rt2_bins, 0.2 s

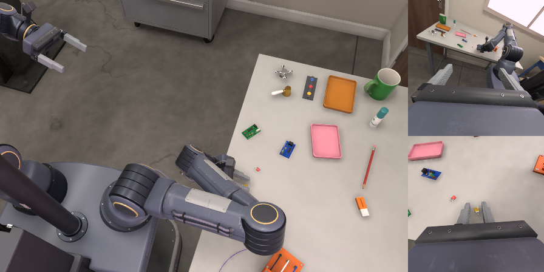R 206 -485 21, 6 -76 -64, -100 -8 1, 26. L 404 81 287, -23 -92 -32, -95 14 27, 110. Camera -213 -441 1055, 48 10 -87, 18 -98 -1

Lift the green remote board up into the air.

0 128 128 142 128 128 128 195 128 128 128 128 128 128 0
